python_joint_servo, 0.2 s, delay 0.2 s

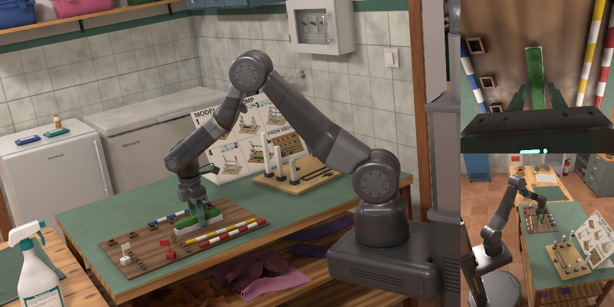R joints -21 51 73 0 56 -47, 618 143 33, -1 -1 -100, -93 37 0, 44. Torso joints 470. Base. Camera -603 1297 763, 64 -71 -30, -77 -62 -16
arm.servo_j([-0.365, 0.886, 1.279, -0.004, 0.984, -0.823])
arm.gripper.move(0.044)
torso.move(0.470)
base.move(0.000, 0.000, 0.000)

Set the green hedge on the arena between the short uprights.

arm.servo_j([-0.366, 0.894, 1.280, -0.004, 0.974, -0.822])
arm.gripper.move(0.023)
